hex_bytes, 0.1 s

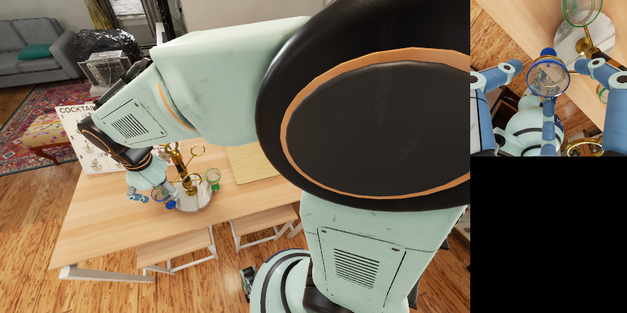R -220 452 224, -3 100 1, 81 2 58, 73, tips 0 -45 146, 39 22 146, -39 22 147. Base. Head -16 52. Camera 1549, 0 79 62, 100 0 0

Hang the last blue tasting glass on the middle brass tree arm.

8458156F58037FC77278C800800800800800800800800800800800800800800
